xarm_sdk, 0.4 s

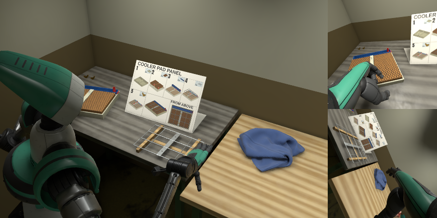R 513 -207 1031, 51 -1 -86, 50 82 28, 96, tips 15 -33 109, 21 127 110, 4 128 111, -12 128 107, -30 122 87. L 217 584 955, 40 -26 -88, -50 -86 2, 23, tips 15 -20 124, 14 -74 126, 6 -43 74, -10 -40 66, -22 -39 59. Base. Camera 22 -1001 1923, 33 76 -56, 92 -40 -1
right.set_servo_cartesian([512.8, -207.0, 1030.7, 161.8, 24.7, 140.4])
right.set_gripper_position(850)
right.move_thumb(15.3, -33.5, 109.1)
right.move_index(21.2, 126.7, 109.6)
right.move_middle(3.9, 127.7, 110.9)
right.move_ring(-12.5, 128.1, 107.0)
right.move_little(-29.7, 122.3, 86.9)
left.set_servo_cartesian([217.4, 584.4, 955.3, 178.4, -28.1, -29.6])
left.set_gripper_position(205)
left.move_thumb(14.8, -20.3, 124.3)
left.move_index(14.4, -73.8, 125.6)
left.move_middle(6.4, -43.1, 74.1)
left.move_ring(-9.9, -40.1, 65.8)
left.move_little(-21.5, -39.1, 59.2)
base.move(0.0, 0.0, 0.0)

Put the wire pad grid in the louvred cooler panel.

right.set_servo_cartesian([512.7, -205.9, 1031.0, 161.8, 24.7, 140.4])
right.move_thumb(15.1, -34.0, 108.4)
right.move_index(21.1, 127.6, 108.8)
right.move_middle(3.8, 127.8, 110.8)
right.move_ring(-12.4, 128.5, 106.9)
right.move_little(-29.8, 123.3, 86.1)
left.set_servo_cartesian([217.3, 585.5, 954.6, 178.3, -28.1, -29.5])
left.set_gripper_position(204)
left.move_thumb(14.6, -19.9, 124.3)
left.move_index(14.3, -72.7, 125.5)
left.move_middle(6.4, -43.2, 74.4)
left.move_ring(-10.0, -40.2, 65.7)
left.move_little(-21.1, -38.6, 58.5)
base.move(-7.5, -69.4, 2.0)
